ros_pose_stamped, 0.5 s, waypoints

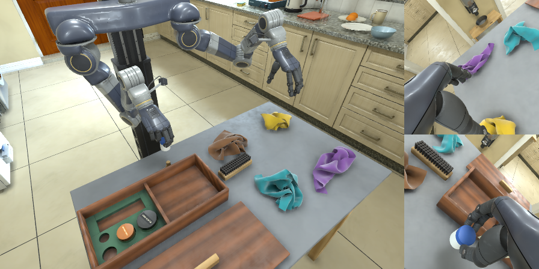R 383 -72 119, 0 0 -100, 98 17 0, 28, tips 15 24 124, 24 68 126, 6 66 125, -10 43 56, -22 42 51. L 474 389 229, 0 0 -100, -100 0 0, 96, tips 15 12 123, 21 -106 124, 4 -106 125, -13 -107 122, -28 -104 102. Base. Camera 975 -264 654, -65 39 -65, 53 85 -3
right_pose: {position: {x: 0.3828, y: -0.0715, z: 0.1186}, orientation: {x: -0.642, y: -0.766, z: 0.000, w: 0.002}}
right_gripper: {position: 0.0281}
right_thumb: {thumb_x: 0.0148, thumb_y: 0.0236, thumb_z: 0.1240}
right_index: {index_x: 0.0242, index_y: 0.0679, index_z: 0.1259}
right_middle: {middle_x: 0.0065, middle_y: 0.0656, middle_z: 0.1248}
right_ring: {ring_x: -0.0101, ring_y: 0.0429, ring_z: 0.0560}
right_little: {little_x: -0.0220, little_y: 0.0420, little_z: 0.0508}
left_pose: {position: {x: 0.4739, y: 0.3892, z: 0.2292}, orientation: {x: 0.708, y: -0.706, z: 0.000, w: 0.001}}
left_gripper: {position: 0.0960}
left_thumb: {thumb_x: 0.0151, thumb_y: 0.0120, thumb_z: 0.1231}
left_index: {index_x: 0.0211, index_y: -0.1057, index_z: 0.1242}
left_middle: {middle_x: 0.0040, middle_y: -0.1062, middle_z: 0.1253}
left_ring: {ring_x: -0.0125, ring_y: -0.1069, ring_z: 0.1215}
left_little: {little_x: -0.0281, little_y: -0.1044, little_z: 0.1022}
base: {forward: 0.0000, left: 0.0000, turn_left: 0.000}

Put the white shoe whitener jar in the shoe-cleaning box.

right_pose: {position: {x: 0.4477, y: -0.1495, z: 0.1251}, orientation: {x: -0.567, y: -0.823, z: -0.002, w: 0.001}}
right_gripper: {position: 0.0129}
right_thumb: {thumb_x: 0.0169, thumb_y: 0.0376, thumb_z: 0.1212}
right_index: {index_x: 0.0223, index_y: 0.0587, index_z: 0.1239}
right_middle: {middle_x: 0.0056, middle_y: 0.0604, middle_z: 0.1229}
right_ring: {ring_x: -0.0102, ring_y: 0.0432, ring_z: 0.0558}
right_little: {little_x: -0.0217, little_y: 0.0420, little_z: 0.0506}
left_pose: {position: {x: 0.4738, y: 0.3892, z: 0.2293}, orientation: {x: 0.708, y: -0.707, z: 0.000, w: 0.000}}
base: {forward: -0.0002, left: -0.0002, turn_left: 0.000}
